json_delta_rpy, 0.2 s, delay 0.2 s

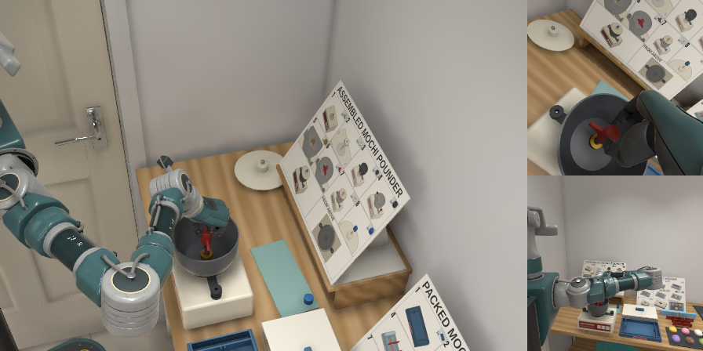R 425 -235 202, -10 9 -99, 98 -15 -11, 9, tips 16 30 124, 15 64 125, 6 45 62, -10 43 56, -22 42 51. Base. Camera -43 -1171 1449, 39 58 -71, 85 -53 3

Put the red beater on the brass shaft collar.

{"arm": {"position": {"x": -0.4, "y": 0.1, "z": -0.7}, "grip": 0.00}}
